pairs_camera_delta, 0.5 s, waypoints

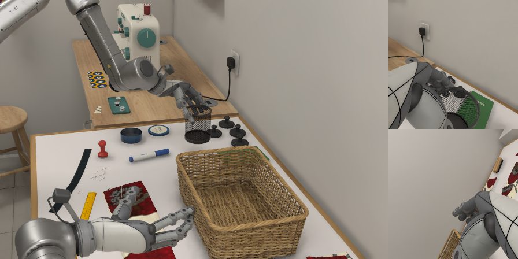R -64 137 965, 47 -42 77, 87 37 -33, 104, tips 9 -10 133, 25 112 135, 7 113 135, -11 113 131. L 10 -50 1550, 59 79 15, -33 41 -85, 73, tips 11 -6 134, 25 -94 135, 6 -96 135, -11 -92 131. Camera 820, 4 -89 -45

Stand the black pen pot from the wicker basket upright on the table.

R: position x=+0 y=+0 z=+0 rotation rx=+0.0 ry=+0.1 rz=-0.1 | L: position x=-15 y=+35 z=+72 rotation rx=+0.2 ry=-6.4 rz=-3.1 grip=-15 thumb thumb_x=+0 thumb_y=-25 thumb_z=-2 index index_x=-1 index_y=+14 index_z=-1 middle middle_x=+0 middle_y=+7 middle_z=+0 ring ring_x=+0 ring_y=+3 ring_z=+0
